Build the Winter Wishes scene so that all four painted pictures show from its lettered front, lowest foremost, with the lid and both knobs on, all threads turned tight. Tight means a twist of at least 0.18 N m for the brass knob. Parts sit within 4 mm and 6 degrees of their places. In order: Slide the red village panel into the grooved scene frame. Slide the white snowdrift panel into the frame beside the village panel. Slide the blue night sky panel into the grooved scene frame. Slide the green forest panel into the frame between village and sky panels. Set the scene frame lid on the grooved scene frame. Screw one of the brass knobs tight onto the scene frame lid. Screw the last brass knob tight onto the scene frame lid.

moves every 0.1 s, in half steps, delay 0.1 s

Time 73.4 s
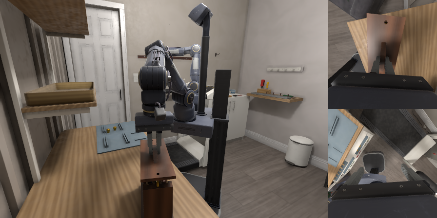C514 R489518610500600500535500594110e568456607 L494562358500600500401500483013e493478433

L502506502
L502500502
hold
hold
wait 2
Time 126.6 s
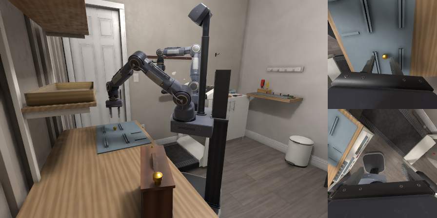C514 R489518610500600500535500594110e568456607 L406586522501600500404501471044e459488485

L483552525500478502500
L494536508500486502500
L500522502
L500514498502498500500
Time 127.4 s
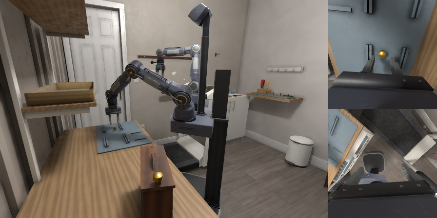C514 R489518610500600500535500594110e568456607 L402599527500600500409500457044e455495490

hold
hold
L504500498
hold
L502498498
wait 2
L502512498e494512498
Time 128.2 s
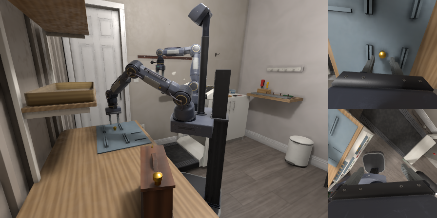C514 R489518610500600500535500594110e568456607 L402599527500600500409500458044e455495490

L502526498500500502500e490518500
L502534498e490522504
L500534498e490522506
L502532498e490522506
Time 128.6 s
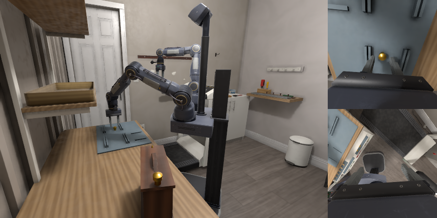C514 R489518610500600500535500594110e568456607 L402604526500600500409500458044e454499490

L502526500e492518506
L502514500e494514504
hold
hold
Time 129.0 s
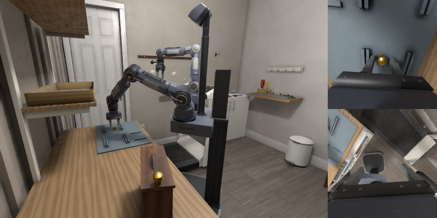C514 R489518610500600500535500594110e568456607 L402609526500600500409500458044e453501490

L502498498500500500460
L502498498500500500460
L502498500500500500460
L500498500
hold
L502498498500500500469
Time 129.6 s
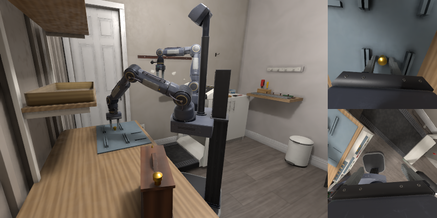C514 R489518610500600500535500594110e568456607 L402609526500600500409500458026e453502490

hold
hold
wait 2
L502478500
L502456498500496500500
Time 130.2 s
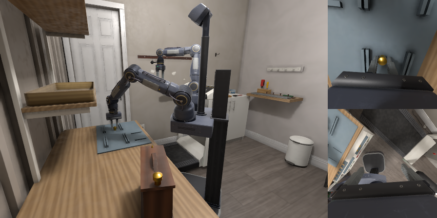C514 R489518610500600500535500594110e568456607 L403609526500600500409500458025e453501490

L511436486500490500500
L521426469500482500500
L532422447500476500500
L543424430500472500500
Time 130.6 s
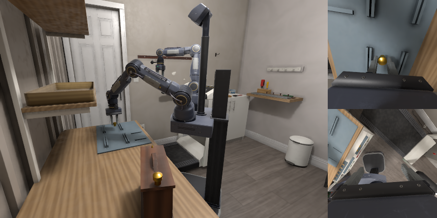C514 R489518610500600500535500594110e568456607 L405595522499600500414499449025e460488485

L552434418500472500500e553432440
L554442412500472498500
L556450410500472498500
L556454410500472498500
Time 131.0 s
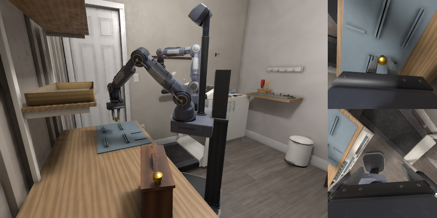C514 R489518610500600500535500594110e568456607 L415582505499600500426500433025e472474473

L558456408500472500500
L558460406500472500500
L558462406498472500500
L560462404498472498500
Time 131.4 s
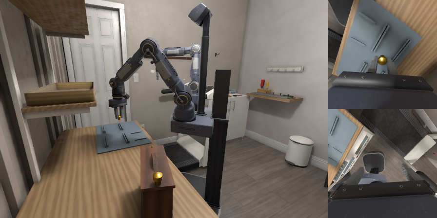C514 R489518610500600500535500594110e568456607 L427573486499600500442500419025e488464463

L560462406500472498500
L558464408500472500500
L558464406500472500500
L558464404500472498500
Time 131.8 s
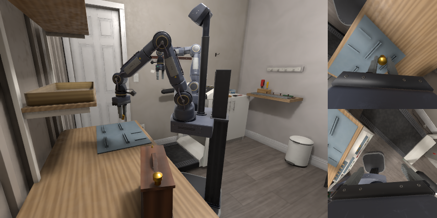C514 R489518610500600500535500594110e568456607 L440565465499600500460500408025e504459457

L558464406500472498500
L556462408498472500500
L558462406498472500500
L560462408500472500500
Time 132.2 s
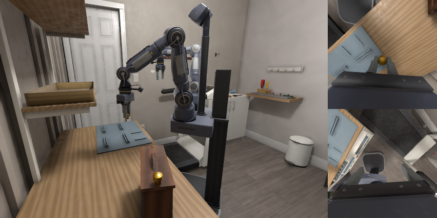C514 R489518610500600500535500594110e568456607 L452558445499600500480500402025e519456456

L558464408500472500500
L558466408500472498500
L558468408500472498500
L558468406498474500500
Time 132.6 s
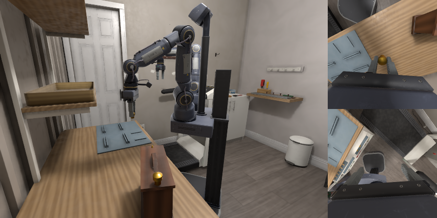C514 R489518610500600500535500594110e567456607 L464550426500600501501501400025e526455457

L558470406498474500500
L558474406500472500500
L560482402500470500500
L560492402500472500500
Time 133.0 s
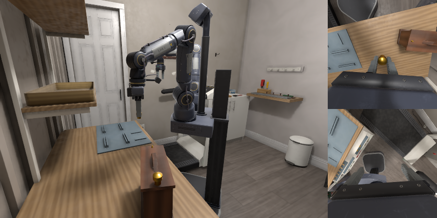C514 R489518610500600500535500594110e567456607 L476545406499600501521501402025e525455458

L560510404498472500500
L556526412498474500500
L543542434498478500500
L526548459500482500500
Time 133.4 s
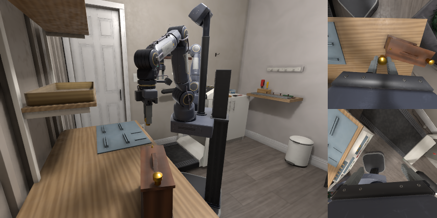C514 R489518610500600500535500594110e568456607 L488548386500600500540500408025e512458452

L513540481500488500500
L506526494498494500500
L504516500498498500500
L502512502
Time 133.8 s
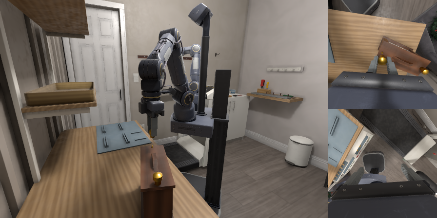C514 R489518610500600500535500594110e568456607 L491556382500600500547500412025e508461449

hold
hold
hold
hold
hold
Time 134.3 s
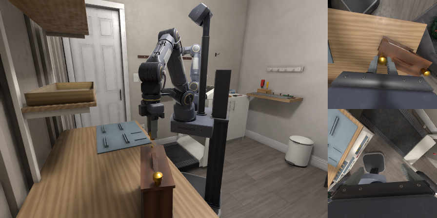C514 R489518610500600500535500594110e567456607 L491557382500600500547500412025e507461449

L502498502
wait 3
L500508502
L500518502
L502522500
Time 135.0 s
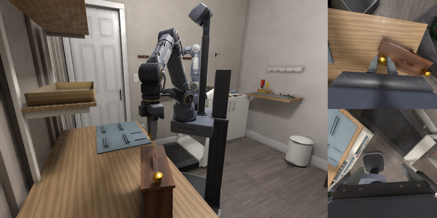C514 R489518610500600500535500594110e567456607 L490559383500600500547500412025e506462449

L502520500
L502518502
L502516502
L502514500e498504492
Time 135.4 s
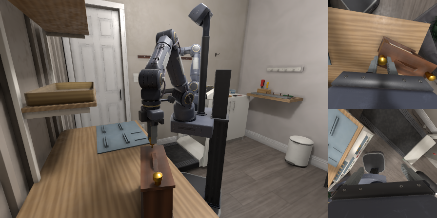C514 R489518610500600500535500594110e567456607 L490564383500600500547500412025e504463447

L502514500e498504492
L502508500e498504494
hold
hold
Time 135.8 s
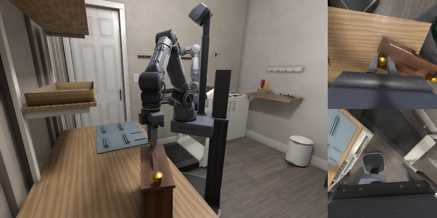C514 R489518610500600500535500594110e567456607 L490565382500600500547500412025e504463446

hold
L502502502500544500500
L502504502500590500500
L502504502500608500500
L502502502500612500500
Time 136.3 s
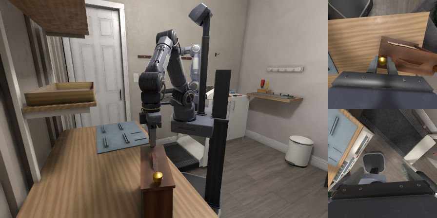C514 R489518610500600500535500594110e567456607 L490565382500600500509500400025e505463446

L502502502500612500500
L502504502500610500500
L500504500500612500500
L500504500500612500500
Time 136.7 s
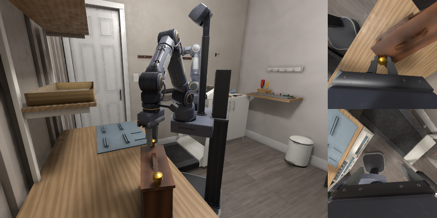C514 R489518610500600500535500594110e567456607 L490565382500600500434500425025e507463445

L500504500500612500500
L500502500500610500500
L500502500500612500500
L500504502500610500500
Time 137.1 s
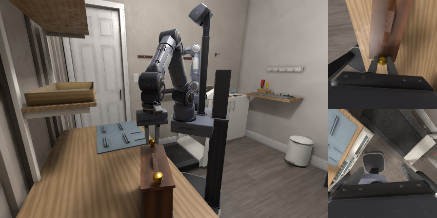C514 R489518610500600500535500594110e567456607 L490565382500600500400500496025e509463444

L500502502500612500500
L500502500500610500500
L500502502500612500500
L500502502500612500500
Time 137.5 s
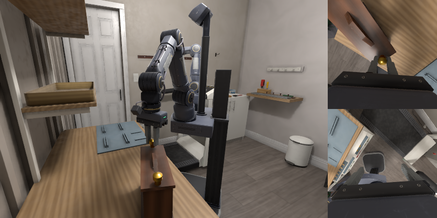C514 R489518610500600500535500594110e567456607 L490565382500600500428500569025e510463444

L500502502500612500500
L500502502500612500500
L500502502500612500500
L500502502500610500500
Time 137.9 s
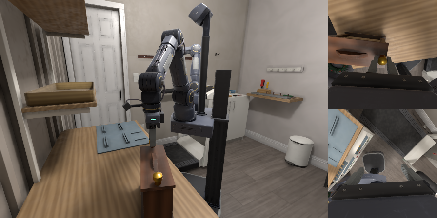C514 R489518610500600500535500594110e567456607 L490565382500600500500500600025e511463444

L500502502500612500500
L500502502500612500500
L500502502500612500500
L500502502500612500500
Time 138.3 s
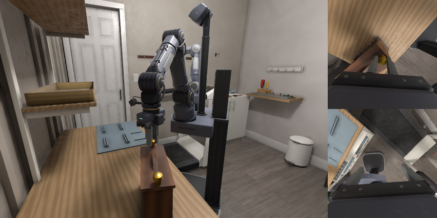C514 R489518610500600500535500594110e567456607 L490565382500600500573500569025e512463443

L500502502500610500500
L500504502500606500510
L500504502500566500509
hold
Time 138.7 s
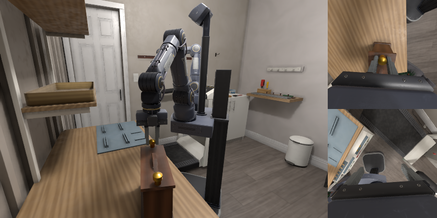C514 R489518610500600500535500594110e567456607 L490565382500600500600500501025e513463443

L500504502500506500500
hold
hold
L502496500500492500500
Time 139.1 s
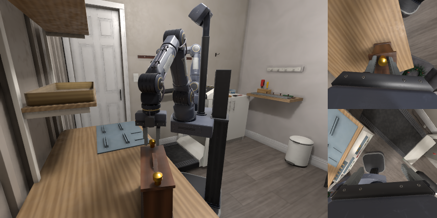C514 R489518610500600500535500594110e567456607 L490566383500600500600500495034e513463443

L502496500500454500500e504500498
L502498500500412500500
L504498500500392500500
L502498502500386502500
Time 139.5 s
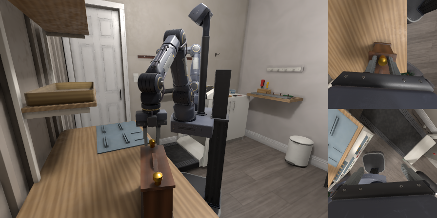C514 R489518610500600500535500594110e567456607 L490566382500600500593500538034e513463443

L502498502500388500500
L502498502500386500500
L502500500500386500500
L502500500500388500500
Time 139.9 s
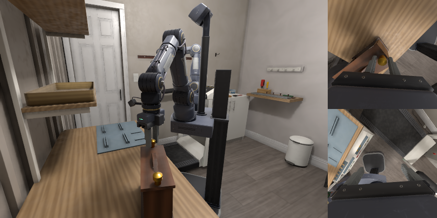C514 R489518610500600500535500594110e567456607 L490566383500600500534500594034e512463443

L502498500500386500500
L502498502500388500500
L502498502500386500500
L502498502500386500500
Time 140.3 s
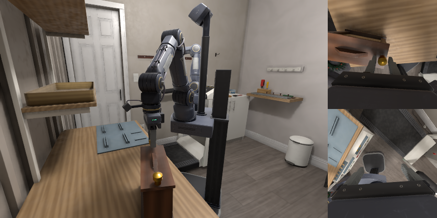C514 R489518610500600500535500594110e567456607 L490566383500600500454500589034e510463444

L502498500500386500500
L502500500500388500500
L502500500500384500500
L502498502500388500500
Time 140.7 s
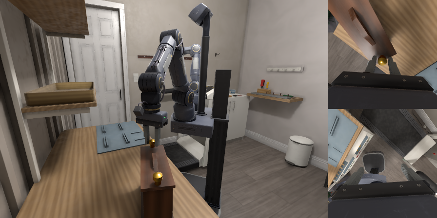C514 R489518610500600500535500594110e568456607 L490566382500600500403500525034e508463444

L502498502500388502500
L502498502500388502500e500500500
L502498500500386500500
L502498500500388500500
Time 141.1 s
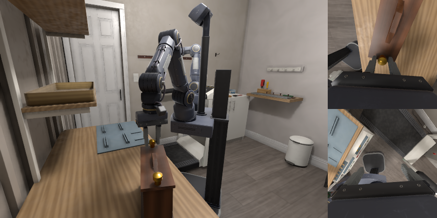C514 R489518610500600500535500594110e567456607 L490566383500600500417500445034e507463445

L500498502500388500500
L502498500500388500500
L502498500500388500500
L502498500500388500500
